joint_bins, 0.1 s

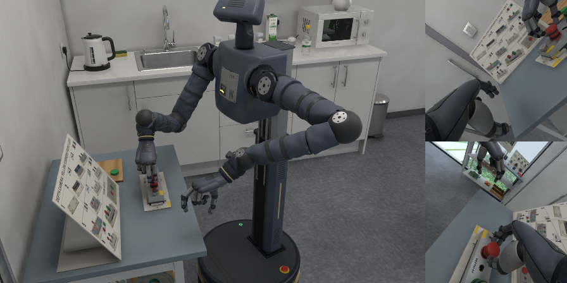R joints 29 6 -36 102 -142 86 161, 480 37 94, 0 0 -100, 41 91 0, 28, tips 15 24 124, 24 68 125, 6 67 125, -10 43 56, -22 42 51. L joints 22 91 -56 133 1 -34 69, 439 329 122, 34 10 -94, -89 36 -29, 66, tips 15 -6 125, 24 -87 125, 7 -87 125, -10 -40 66, -21 -39 59. Torso joints 744. Base. Camera 873 1213 897, -43 -77 -48, -87 50 -2

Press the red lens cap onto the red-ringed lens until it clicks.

127 128 128 127 128 127 127 34 130 136 123 128 124 126 127 124 126 128 128 128 128 128 128 128 128 128 128 128 128 128 175 128 128 128 128 128 128 128 128 128 128 128 128 128 128 128 128 128 128 128
